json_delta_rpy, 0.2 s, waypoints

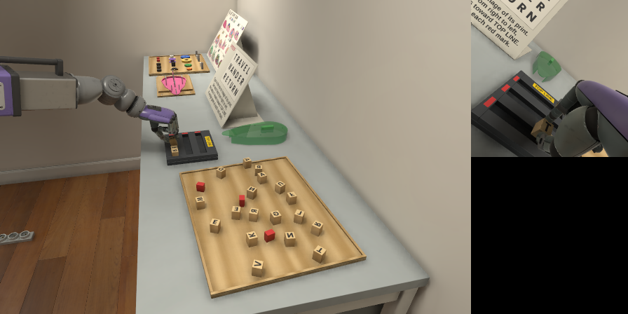R 754 57 879, 19 -9 -98, 92 -33 21, 0, tips 16 35 122, 15 66 123, 7 32 73, -8 29 66, -17 31 58. Base. Camera 410 -815 1385, 48 70 -53, 83 -56 1

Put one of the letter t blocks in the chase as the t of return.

{"arm": {"position": {"x": -0.5, "y": 0.2, "z": -5.5}, "thumb": {"thumb_x": 0.5, "thumb_y": 8.1, "thumb_z": -2.8}, "index": {"index_x": 0.6, "index_y": -6.6, "index_z": -0.9}, "middle": {"middle_x": -0.1, "middle_y": -0.1, "middle_z": -0.3}, "ring": {"ring_x": -0.2, "ring_y": 0.1, "ring_z": -1.9}, "little": {"little_x": 0.2, "little_y": 0.2, "little_z": 1.7}}}
